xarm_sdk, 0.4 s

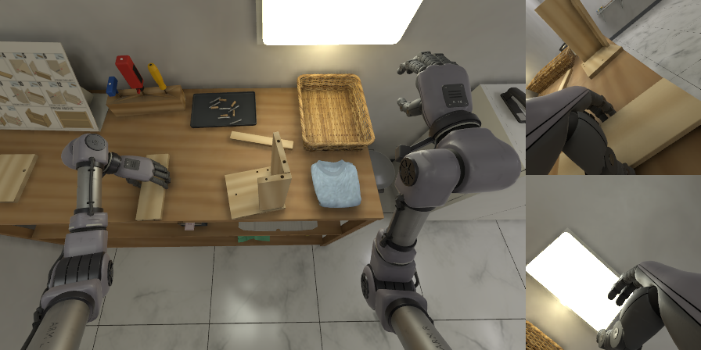R 582 -294 1170, 74 -4 -67, 67 9 73, 45, tips 15 17 124, 23 77 126, 5 77 125, -14 78 122, -34 78 110. L 511 378 797, 0 0 -100, -5 100 0, 75, tips 15 -2 125, 25 -92 125, 5 -92 125, -15 -92 121, -36 -87 110. Base. Head 0 66. Camera 220 0 1528, 41 0 -91, 0 -100 0
right.set_servo_cartesian([581.5, -293.7, 1170.0, 132.4, 5.3, 92.0])
right.set_gripper_position(401)
right.move_thumb(15.0, 16.6, 124.0)
right.move_index(23.2, 77.1, 125.5)
right.move_middle(5.0, 76.6, 125.2)
right.move_ring(-13.5, 77.5, 121.8)
right.move_little(-34.5, 77.7, 109.6)
left.set_servo_cartesian([510.8, 378.1, 797.2, -179.7, 0.1, -177.1])
left.set_gripper_position(663)
left.move_thumb(14.8, -2.2, 124.8)
left.move_index(24.6, -91.9, 125.4)
left.move_middle(5.0, -92.4, 125.2)
left.move_ring(-14.8, -92.1, 121.3)
left.move_little(-36.5, -87.2, 109.6)
base.move(0.0, 0.0, 0.0)
head.move(0.0, 65.9)

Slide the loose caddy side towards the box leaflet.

right.set_servo_cartesian([581.4, -293.6, 1169.9, 132.4, 5.4, 92.0])
right.set_gripper_position(404)
right.move_thumb(14.9, 17.0, 124.1)
right.move_index(23.3, 76.4, 125.6)
right.move_middle(5.0, 76.3, 124.8)
right.move_ring(-13.9, 77.5, 121.8)
right.move_little(-34.4, 78.1, 109.7)
left.set_servo_cartesian([488.8, 438.9, 796.5, -179.7, 0.0, -177.1])
left.set_gripper_position(535)
left.move_thumb(16.1, -24.5, 124.5)
left.move_index(23.6, -80.3, 125.6)
left.move_middle(5.0, -86.5, 125.0)
left.move_ring(-14.8, -88.7, 121.5)
left.move_little(-36.3, -88.1, 109.3)
base.move(0.0, -0.1, 0.0)
